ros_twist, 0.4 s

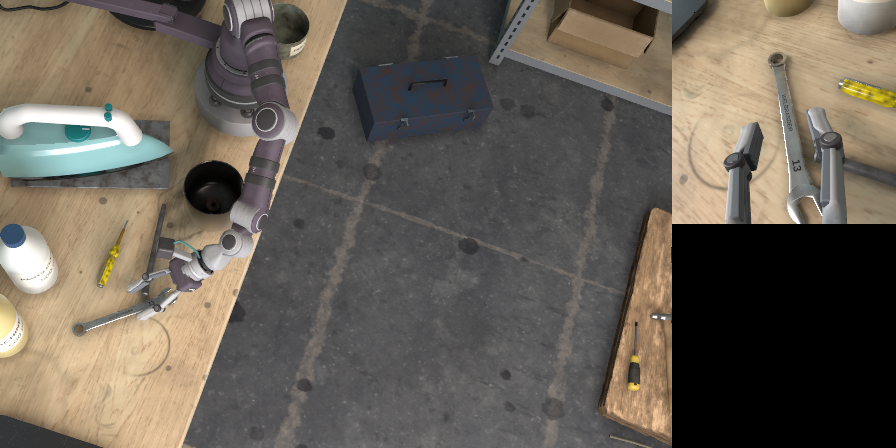R 437 -14 45, 54 -62 -57, -76 -65 0, 36. Camera 754 199 1282, -41 3 -91, -28 95 16

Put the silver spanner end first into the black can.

twist: {linear: {x: 0.003, y: -0.004, z: -0.050}, angular: {x: 0.00, y: 0.00, z: 0.00}}
gripper: {position: 0.036}
